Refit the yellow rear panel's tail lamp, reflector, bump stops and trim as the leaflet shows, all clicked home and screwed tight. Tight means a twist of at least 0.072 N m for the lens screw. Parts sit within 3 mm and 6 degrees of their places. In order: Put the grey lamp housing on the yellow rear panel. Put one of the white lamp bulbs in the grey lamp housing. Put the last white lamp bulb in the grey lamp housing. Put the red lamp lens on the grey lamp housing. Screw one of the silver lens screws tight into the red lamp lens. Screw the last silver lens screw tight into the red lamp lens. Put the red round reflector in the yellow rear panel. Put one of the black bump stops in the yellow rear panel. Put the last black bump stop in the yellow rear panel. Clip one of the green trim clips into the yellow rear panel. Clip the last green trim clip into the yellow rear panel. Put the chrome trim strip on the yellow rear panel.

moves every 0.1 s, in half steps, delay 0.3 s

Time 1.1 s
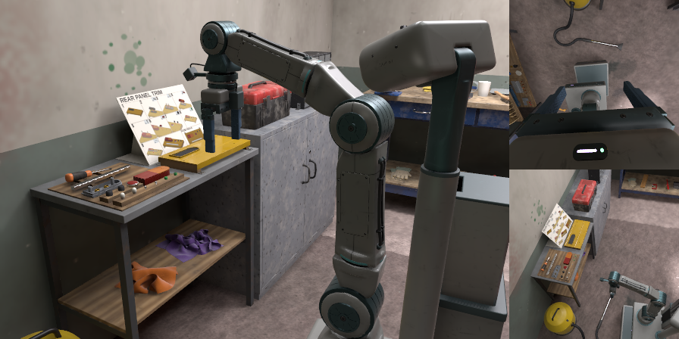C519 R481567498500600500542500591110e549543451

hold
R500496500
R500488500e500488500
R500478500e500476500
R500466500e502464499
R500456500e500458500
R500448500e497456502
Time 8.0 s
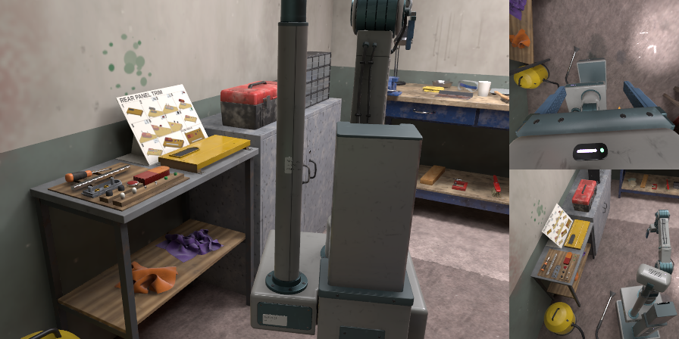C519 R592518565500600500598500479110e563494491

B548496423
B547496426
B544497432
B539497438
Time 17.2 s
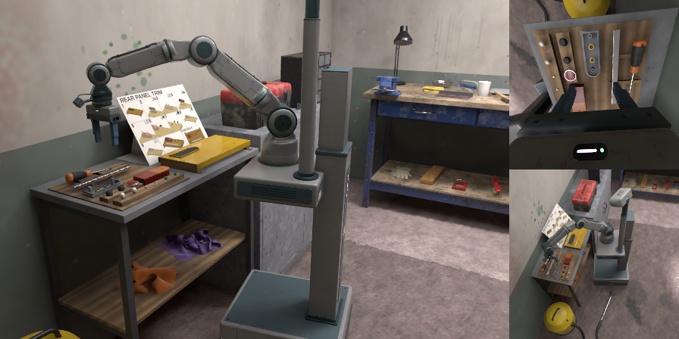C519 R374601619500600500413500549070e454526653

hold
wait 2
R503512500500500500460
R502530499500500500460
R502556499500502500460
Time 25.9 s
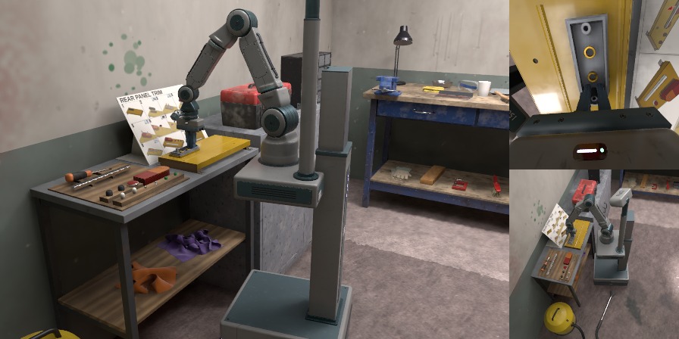C519 R434630702500600500413500550011e489504686

R500496500500500500510
R500496500500500500506
hold
hold
R500490500
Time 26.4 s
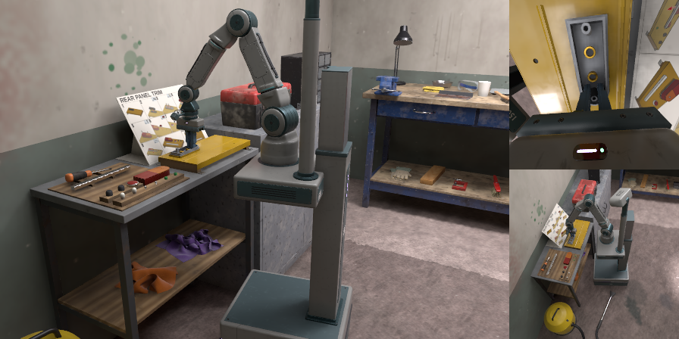C519 R434630702500600500413500550021e489503686

R500472500
R502462499
R500468497
R494472487
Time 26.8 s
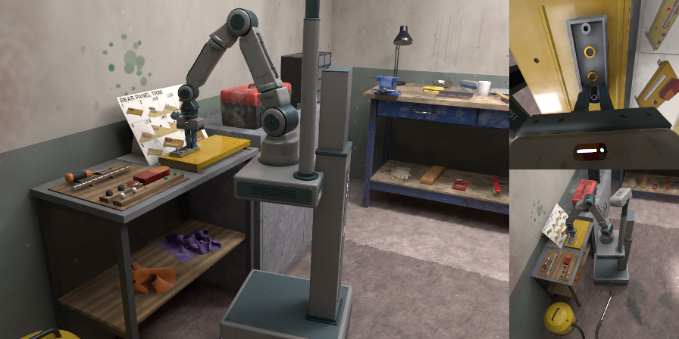C519 R434628702500600500413500550017e491502685

R488470469
R483470442
R475482420
R470492407500500500509
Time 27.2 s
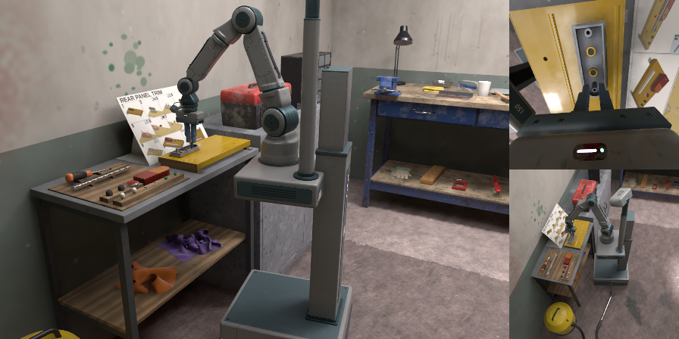C519 R433621700500600500413500550017e495500681

R468498401
R468500401
R468500401
R468500401
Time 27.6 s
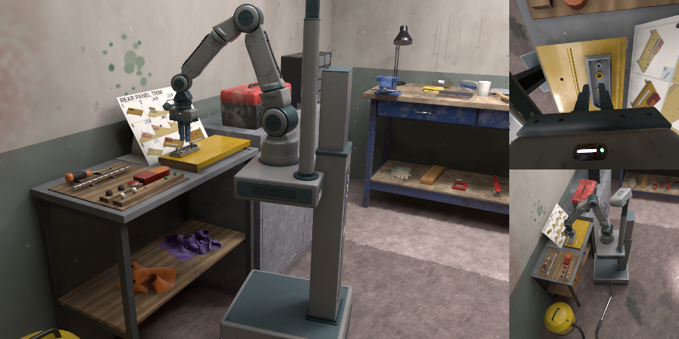C519 R428617683500600500413500550026e494500676

R468500401
R467500399
R467502399
R468500401
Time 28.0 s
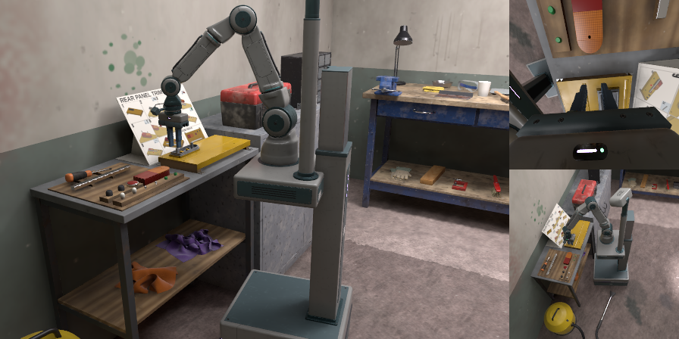C519 R422617664500600500413500550026e489501672

R469500399
R469500399
R467500399
R467500399
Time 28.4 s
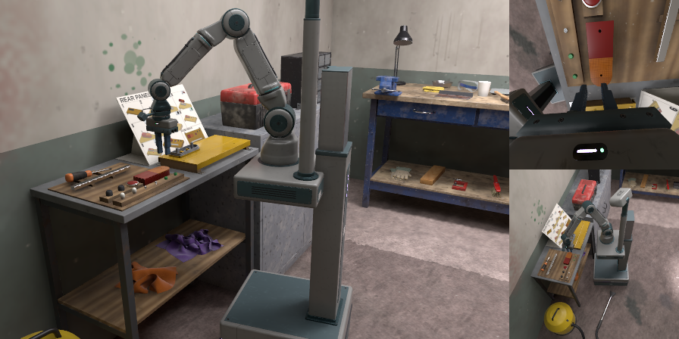C519 R415617639500600500413500550026e479505664

R468500401
R469502402
R469506405
R472516415
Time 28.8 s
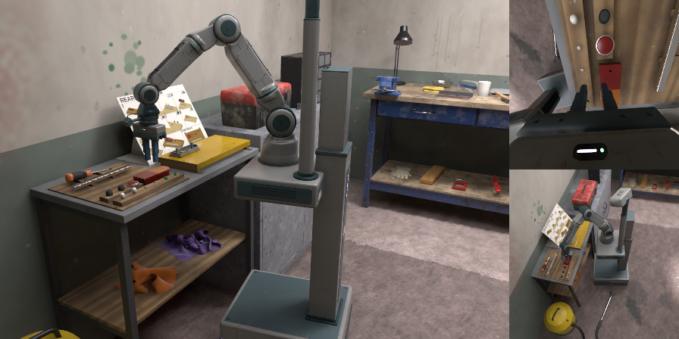C519 R408617618500600500413500550026e470511656

R477530432
R484538454
R492534473
R496522488
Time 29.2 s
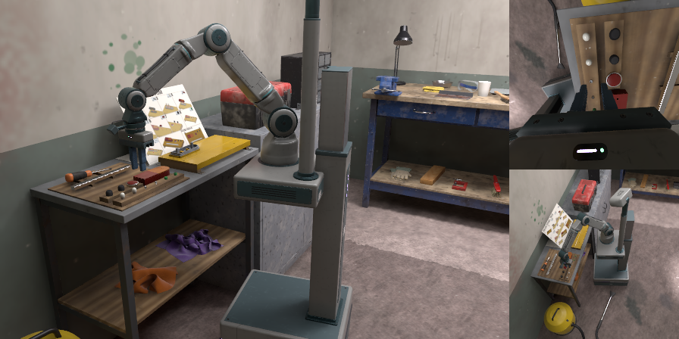C519 R403619600500600500413500550026e464517648

R499510496
hold
hold
hold
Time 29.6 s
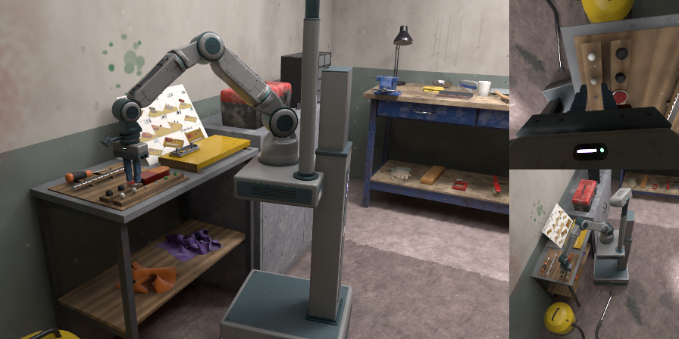C519 R401626593500600500413500550026e459523643

R500506500
R500514500
R500522500
R500524500
R500526500
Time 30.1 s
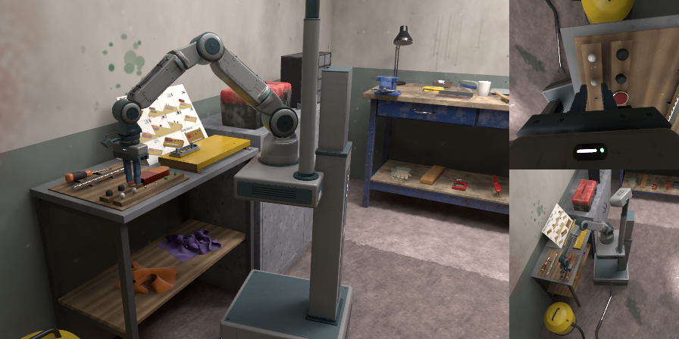C519 R401627593500600500413500550026e459524643

R500526500
R500518500
hold
R500500500
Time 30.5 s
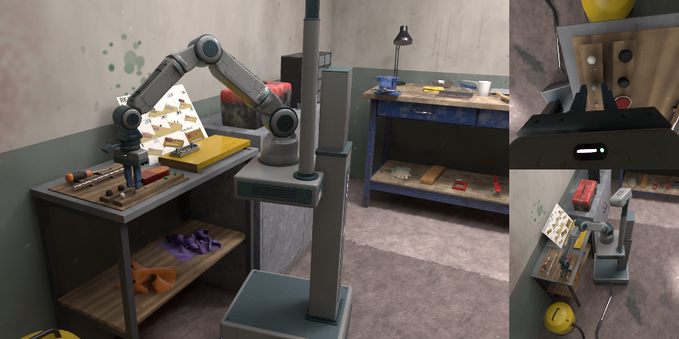C519 R401632593500600500413500550026e457526642

R500500500500500500474
hold
hold
hold
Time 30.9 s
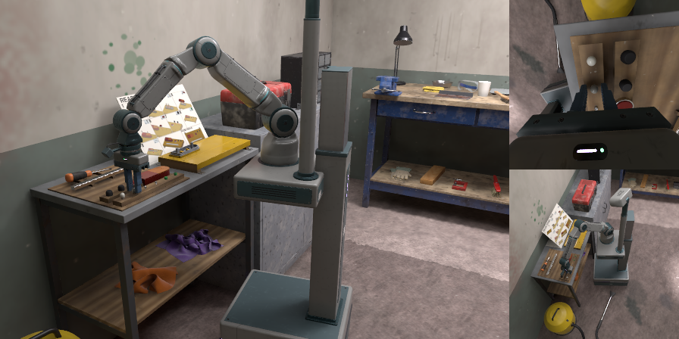C519 R401634593500600500413500550026e456526641

R500496500
R500480500
R501464502
R501460504
R502464509
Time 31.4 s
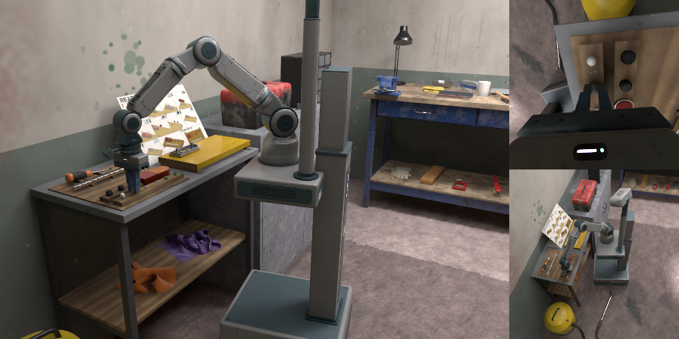C519 R401634593500600500413500550013e457526642

R505452519
R512438534
R517440558
R522454577
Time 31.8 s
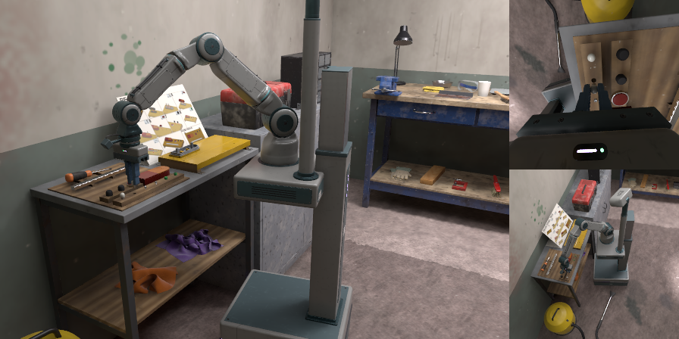C519 R401626594500600500413500550013e459523643

R526474594
R530490603
R531500608
R530500609
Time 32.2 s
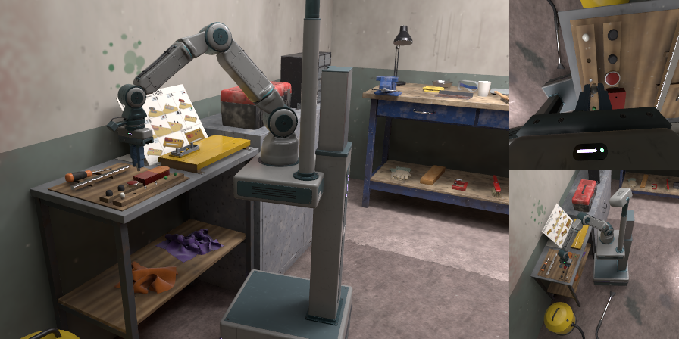C519 R404615605500600500413500550013e467514651

R530500609
R531500608
R531500608
R531500608
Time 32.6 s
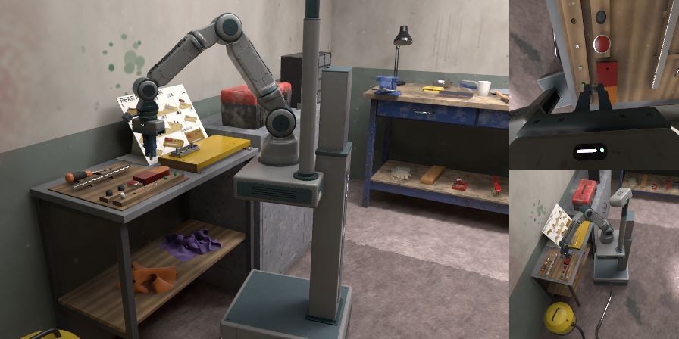C519 R410614627500600500413500550013e476507661

R531500608
R531500608
R530500609
R530502606
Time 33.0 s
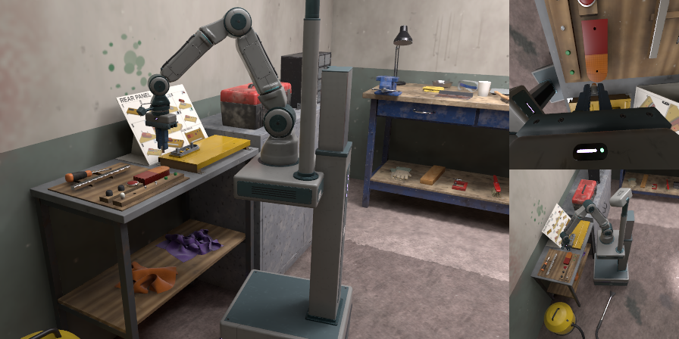C519 R416614651500600500413500550013e485503669

R527508596
R524516583
R516520559
R509520534
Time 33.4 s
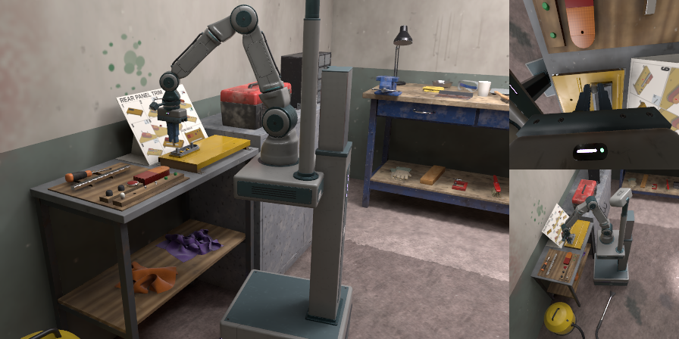C519 R422614674500600500413500550013e492500675

R504512515
R501504504500500500500
hold
hold
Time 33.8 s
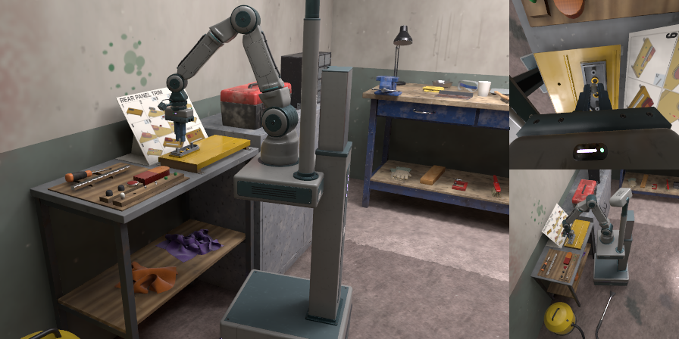C519 R426618687500600500413500550013e492501679

R499510498
R499520498
R500520500
R500514500
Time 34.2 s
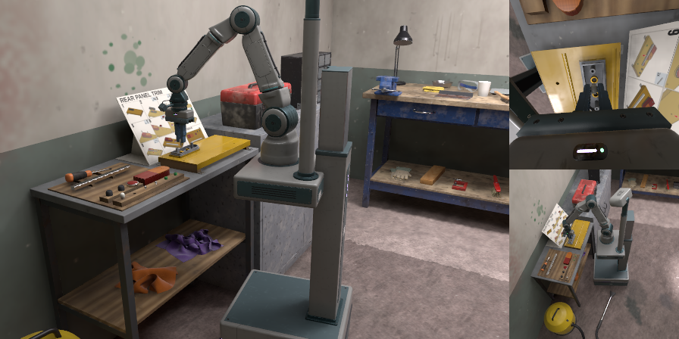C519 R426619687500600500413500550013e491501679

R500514500
R500518500
R500522500
R500520500
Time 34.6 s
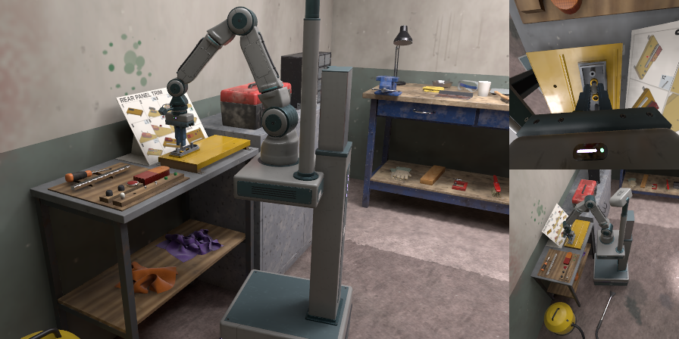C519 R426622687500600500413500550013e489502680

R500518500
R500516500
R500516500
hold
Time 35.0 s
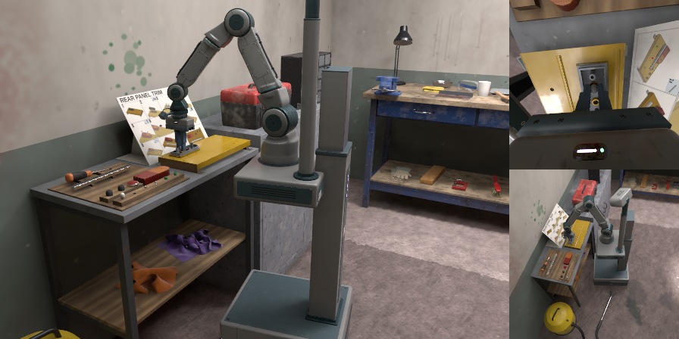C519 R426626687500600500413500550013e487503681

R500518500
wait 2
R500506500
R500498500
R500496500
hold
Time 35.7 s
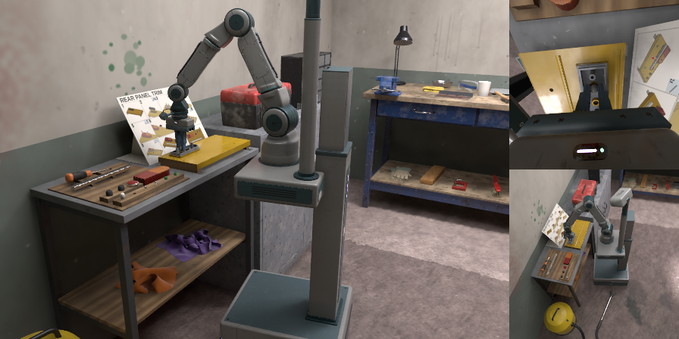C519 R426626687500600500413500550013e486504681

hold
R500494500500500500510
R500494500500500500508
hold
hold
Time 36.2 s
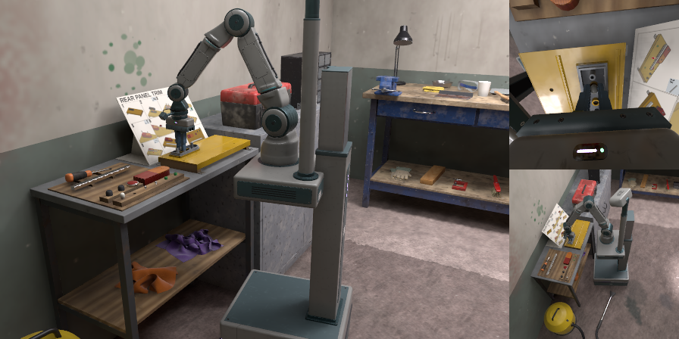C519 R426626687500600500413500550013e487504681

R500492500
R502474499
R499466496
R497472487
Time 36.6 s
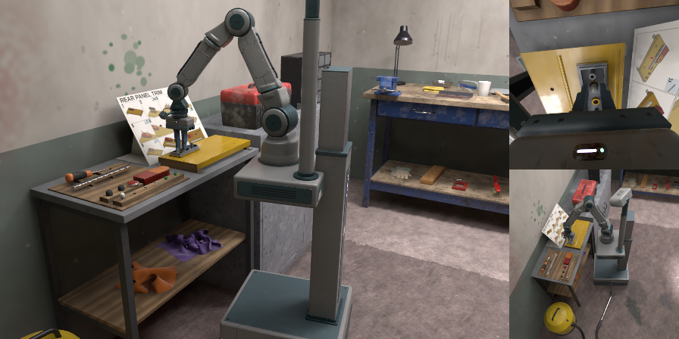C519 R426626687500600500413500550021e487503681

R490480467
R481484441
R475488420
R470494407
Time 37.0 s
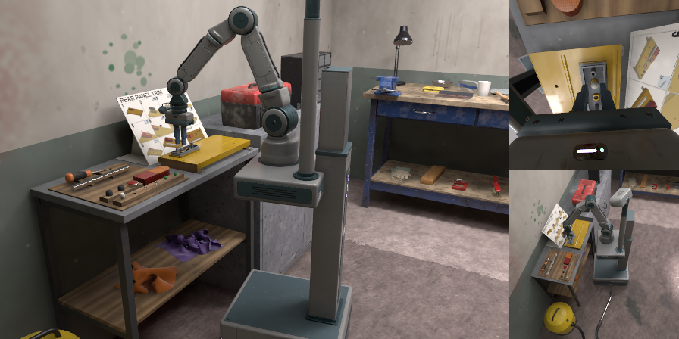C519 R425620686500600500413500550021e490501679

R468498401500500500505
R467500396
R468500398
R468500398
